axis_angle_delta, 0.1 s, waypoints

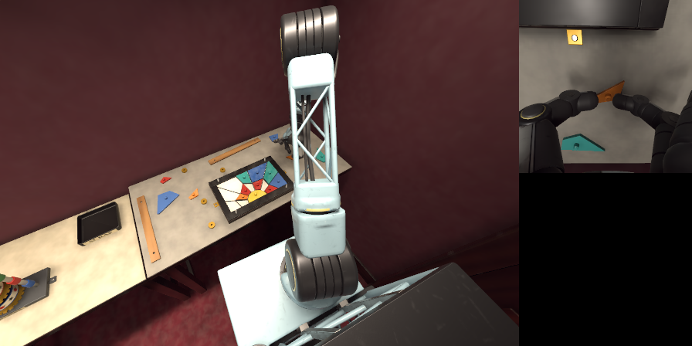R 633 -294 906, 1 1 -100, 100 8 1, 19, tips 0 -22 158, 30 125 157, 0 20 160, -30 125 157. Base. Head -24 52. Camera 9 173 1706, 57 -25 -79, -40 -92 0

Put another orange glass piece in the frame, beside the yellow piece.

position: 1.2 -2.3 -1.7; rotation: -0.81 -0.43 -0.40 0.7; gripper: 1.9; thumb: 0.0 -0.1 0.0; index: 0.0 0.0 0.0; middle: 0.0 0.1 0.0; ring: 0.0 0.0 0.0
base: 0.0 0.0 0.0
head: -0.3 0.0
